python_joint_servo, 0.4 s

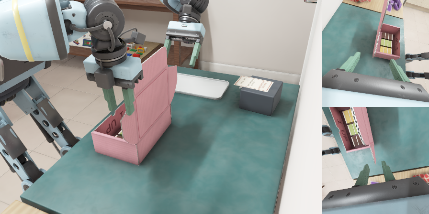R joints 116 32 -92 76 96 -87 -46, 592 -190 220, -1 8 -100, 100 1 -1, 36. L joints 99 41 -79 77 118 -65 -64, 588 145 190, 1 -70 -71, -100 0 -1, 85. Torso joints 436. Base. Camera 942 -665 583, -39 75 -54, 90 43 -5
right.servo_j([2.028, 0.553, -1.603, 1.331, 1.678, -1.521, -0.806])
right.gripper.move(0.036)
left.servo_j([1.732, 0.708, -1.383, 1.347, 2.056, -1.131, -1.116])
left.gripper.move(0.085)
torso.move(0.436)
base.move(0.000, 0.000, 0.000)

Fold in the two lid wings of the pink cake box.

right.servo_j([1.983, 0.553, -1.605, 1.329, 1.654, -1.481, -0.792])
left.servo_j([1.701, 0.647, -1.387, 1.306, 2.029, -1.098, -1.131])
left.gripper.move(0.048)
